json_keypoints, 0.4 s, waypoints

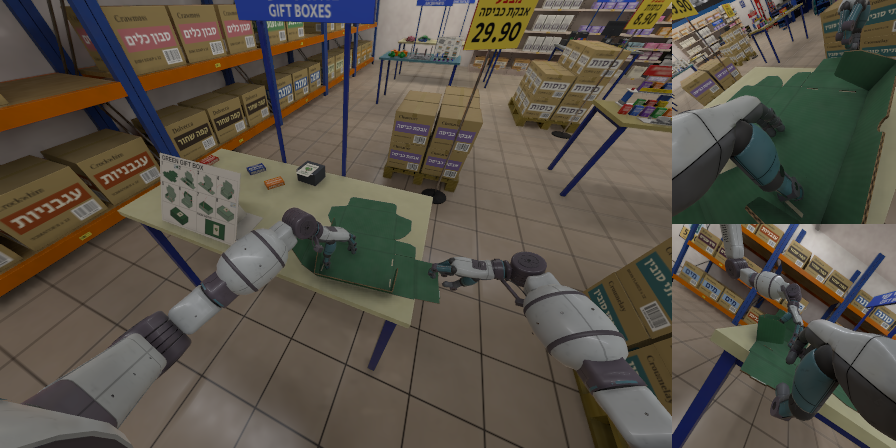R 623 -281 807, 8 54 -84, 10 83 54, 23, tips 25 28 134, 25 89 135, 9 54 93. L 679 68 804, -8 -12 -99, -70 71 -3, 100, tips 21 2 154, 30 -118 155, 6 -118 154. Base. Head 8 45. Camera 161 11 1499, 70 10 -71, 14 -99 0
{"right": {"points": [613.1, -345.2, 907.8, 620.7, -298.9, 795.2, 625.1, -263.0, 818.5], "thumb": [24.5, 27.9, 133.7], "index": [24.8, 88.6, 135.4], "middle": [8.6, 54.0, 93.2]}, "left": {"points": [687.6, 81.6, 922.5, 636.5, 110.2, 801.9, 720.6, 25.1, 805.4], "thumb": [21.4, 2.0, 153.7], "index": [29.7, -118.1, 154.8], "middle": [5.9, -118.2, 154.3]}, "base": [0.0, 0.0, 0.000], "head": [0.140, 0.785]}

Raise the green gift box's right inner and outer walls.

{"right": {"points": [615.7, -345.8, 903.1, 623.3, -300.0, 790.3, 627.8, -263.7, 813.6], "thumb": [24.7, 27.9, 133.8], "index": [24.6, 89.4, 135.4], "middle": [8.6, 54.0, 93.1]}, "left": {"points": [689.8, 82.5, 908.0, 642.2, 104.9, 789.0, 713.1, 34.1, 789.6], "thumb": [21.7, -8.9, 154.7], "index": [29.7, -110.1, 155.8], "middle": [5.8, -113.2, 154.3]}, "base": [0.1, -0.1, 0.000]}
